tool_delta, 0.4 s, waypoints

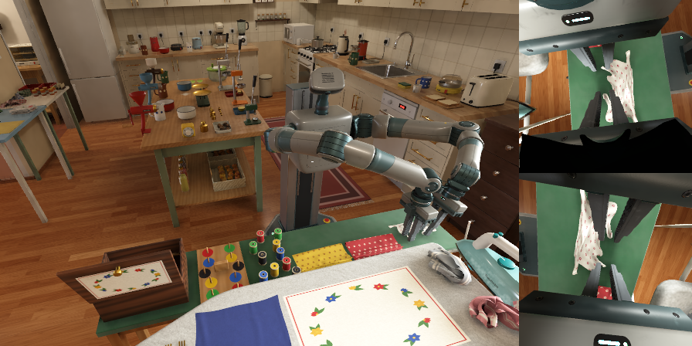R 561 817 801, 0 100 0, 28 0 -96, 22. L 635 814 825, -34 94 -10, -28 0 96, 20. Base. Camera 1633, -2 54 84, 100 3 0

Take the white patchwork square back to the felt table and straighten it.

R500500504500500500500 L498500503 B500500500
